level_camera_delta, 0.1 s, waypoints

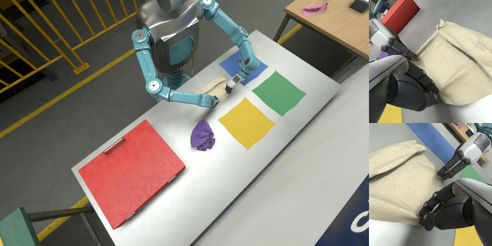R 147 1011 545, 0 100 -1, 79 1 62, 0, tips 19 47 124, 26 57 125, 6 43 123. L 269 1011 660, 0 100 0, 79 0 61, 0, tips 17 -45 124, 21 -59 125, 5 -51 125. Base. Camera 1039, -4 92 39, 100 4 0

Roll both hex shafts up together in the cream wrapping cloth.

R519512474500500501500t500529485i494481491m500494496 L519511475500500499500t502473486i499517493m500511494 B500500500
